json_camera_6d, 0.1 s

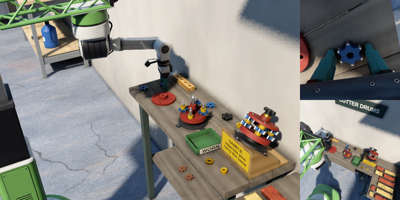R 81 -89 2016, 6 85 52, -17 -50 85, 60. Base. Camera 990, -7 -85 -52
{"arm": {"position": [0.081, -0.089, 2.016], "rotation": [-0.983, 0.144, -0.115, -0.173, -0.502, 0.848], "gripper": 0.060}, "base": [0.000, 0.000, 0.000]}

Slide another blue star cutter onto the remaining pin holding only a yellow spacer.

{"arm": {"position": [0.081, -0.089, 2.015], "rotation": [-0.983, 0.145, -0.115, -0.174, -0.502, 0.847], "gripper": 0.033}, "base": [0.000, 0.000, 0.000]}
